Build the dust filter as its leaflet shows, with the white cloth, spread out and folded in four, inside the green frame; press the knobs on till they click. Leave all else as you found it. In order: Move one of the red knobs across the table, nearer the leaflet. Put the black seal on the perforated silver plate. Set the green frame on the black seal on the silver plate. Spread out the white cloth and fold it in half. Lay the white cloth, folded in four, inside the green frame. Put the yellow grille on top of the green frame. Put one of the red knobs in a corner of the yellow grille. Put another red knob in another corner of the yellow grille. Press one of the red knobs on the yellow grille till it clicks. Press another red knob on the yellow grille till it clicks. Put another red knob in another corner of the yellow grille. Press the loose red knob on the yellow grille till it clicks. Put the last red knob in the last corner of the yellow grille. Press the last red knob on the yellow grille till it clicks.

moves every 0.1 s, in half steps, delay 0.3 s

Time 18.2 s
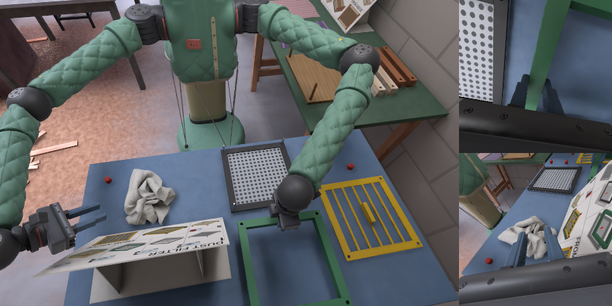C556 R414656305565550557566500425030e335640393 L540685310500600501515501401024e605617419

L481496610e544498538
L479498613e542500537
L479498613498500501500e536502533
L478498612e534502533
L480498611498498501500e531502532
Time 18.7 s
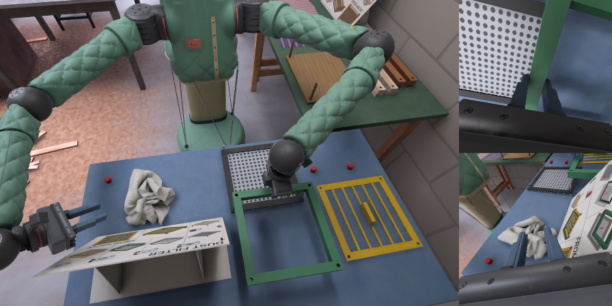C556 R414656305565550557566500425030e335640393 L536681333500600501515501401024e616611429

L480500611e528504530
L479500613e528506530
L479500609e524506527
L482500605e522504526
L483506592e517506519
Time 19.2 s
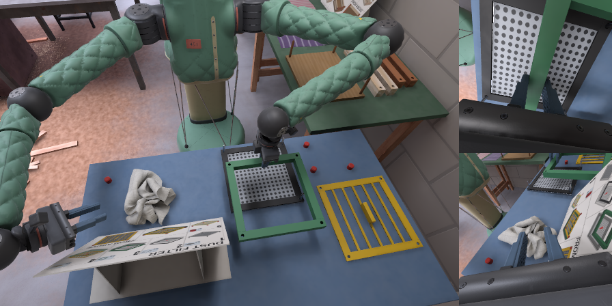C556 R414656305565550557566500425030e335640393 L530681362500600501516501401024e627610440

L487512577e513506514
L490512554
L495506535
L497502519
hold
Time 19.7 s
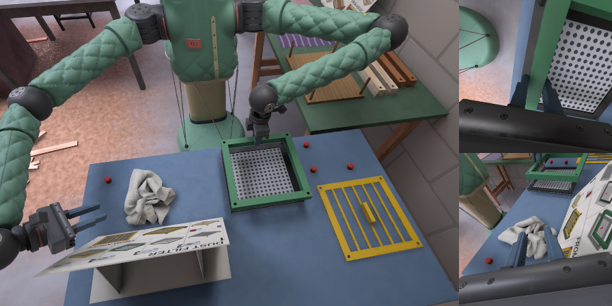C556 R414656305565550557566500425030e335640393 L525684387500600501516501401024e634610449

L501496502
L503494501496500500500
hold
L501496502
L500500500495500498500
L502504499493500499500
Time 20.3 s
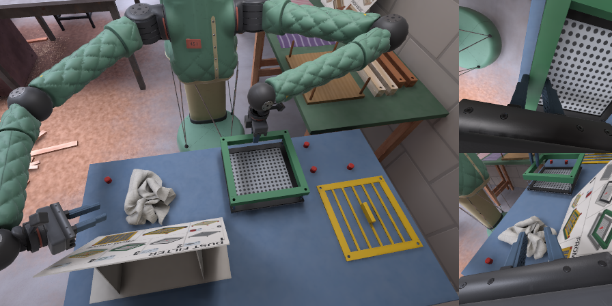C556 R414656305565550557566500425030e335640393 L525685389500600501516501401024e635610449

L503508501
L503514501496498500500
L503522501
L502526499496500500500
L502534499
